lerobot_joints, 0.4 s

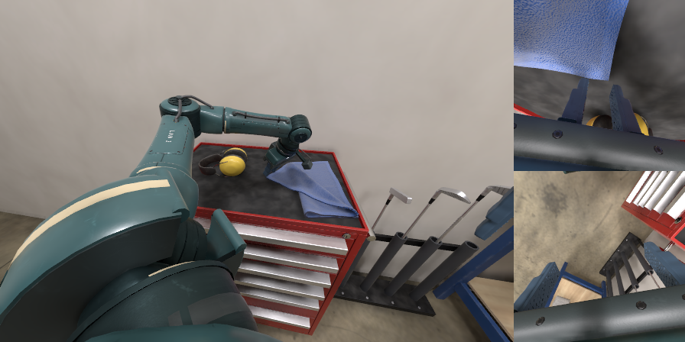R joints 121 20 -91 93 -61 98 -105, 401 -38 1159, 0 0 -100, 0 100 0, 110. L joints 120 68 -125 101 77 -98 127, 425 481 993, -7 47 -88, -99 -14 0, 29. Torso joints 389. Camera 80 73 1337, 48 69 -54, 82 -57 0
{"right_j1.pos": 120.6, "right_j2.pos": 20.5, "right_j3.pos": -90.8, "right_j4.pos": 93.3, "right_j5.pos": -60.6, "right_j6.pos": 97.9, "right_j7.pos": -105.3, "right_grip.pos": 100, "left_j1.pos": 120.0, "left_j2.pos": 68.0, "left_j3.pos": -125.2, "left_j4.pos": 100.9, "left_j5.pos": 77.0, "left_j6.pos": -98.3, "left_j7.pos": 126.8, "left_grip.pos": 26, "t1.pos": 389.0}

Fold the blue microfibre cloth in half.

{"right_j1.pos": 120.6, "right_j2.pos": 20.5, "right_j3.pos": -90.8, "right_j4.pos": 93.3, "right_j5.pos": -60.6, "right_j6.pos": 97.9, "right_j7.pos": -105.3, "right_grip.pos": 100, "left_j1.pos": 119.2, "left_j2.pos": 68.8, "left_j3.pos": -125.4, "left_j4.pos": 101.5, "left_j5.pos": 76.2, "left_j6.pos": -97.5, "left_j7.pos": 127.1, "left_grip.pos": 26, "t1.pos": 388.9}
